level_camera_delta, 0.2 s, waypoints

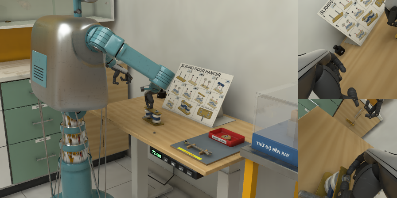R 2 683 1965, 0 100 -1, -29 1 96, 9, tips 17 30 107, 18 64 108, 6 43 73. L -161 607 2174, 0 100 0, -96 0 -29, 27, tips 16 -18 106, 17 -76 107, 6 -44 74. Base. Camera 749, 0 31 95, 100 0 0

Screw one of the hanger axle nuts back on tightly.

R498498503500416502499t500500500i500500500m500500500 L500500500500499500501t499500501i500499500m500500500 B500499500
